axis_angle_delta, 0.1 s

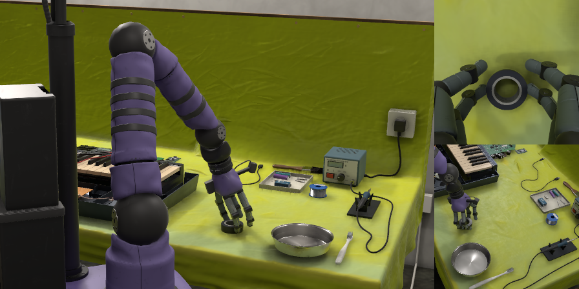R 398 242 24, 32 -1 -95, -3 -100 0, 46, tips 19 -31 146, 18 31 147, -18 33 147, -18 -34 147. Camera -347 -1314 672, 39 89 -25, 92 -40 2

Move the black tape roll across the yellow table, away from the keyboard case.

position: -0.2 0.1 0.0; rotation: -0.64 -0.48 0.60 0.1; gripper: 4.7; thumb: 0.0 0.0 0.0; index: 0.0 0.0 0.0; middle: 0.0 -1.9 -0.4; ring: 0.0 2.1 -0.5
